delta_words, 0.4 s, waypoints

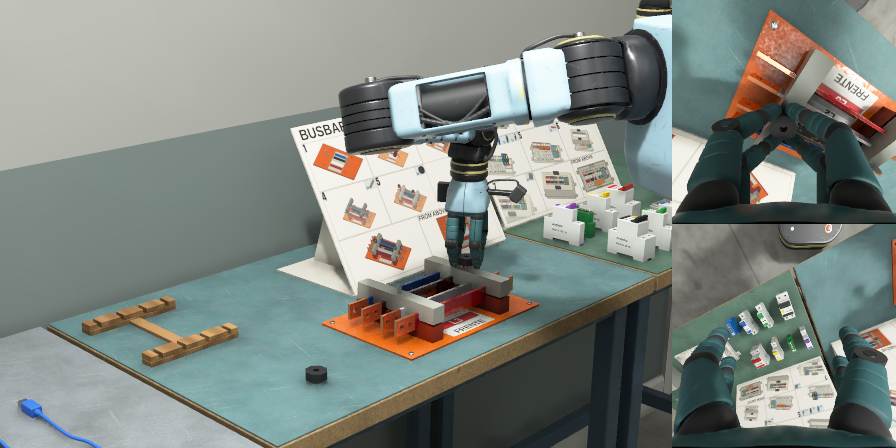R 550 372 1925, 0 100 0, -94 0 -34, 112, tips 19 -66 131, 19 66 131, -19 66 131, -19 -66 131. L 210 582 1687, 0 100 0, -27 0 -96, 3, tips 19 9 131, 19 -10 130, -19 -10 130, -19 10 131. Base. Camera 1511, 0 30 95, 100 0 0

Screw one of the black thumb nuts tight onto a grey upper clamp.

R right 0 L down 1 cw 2 open 4t499503500i500497501m500496501r500503500 B500500500
